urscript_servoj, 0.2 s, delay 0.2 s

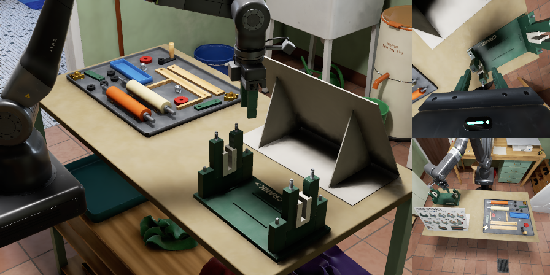R joints 31 37 67 0 76 -6, 506 -342 237, 0 -1 -100, -42 -91 1, 48. Torso joints 499. Base. Camera -288 -1275 890, 50 70 -51, 81 -59 -1
servoj([0.5356, 0.6400, 1.1673, -0.0073, 1.3289, -0.1057])
rq_move(144)
set_torso([0.499])
set_base([0.000, 0.000, 0.0000])

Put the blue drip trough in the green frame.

servoj([0.3617, 0.5786, 1.3285, 0.0011, 1.2381, 0.2146])
rq_move(135)
set_base([0.000, 0.000, 0.0002])
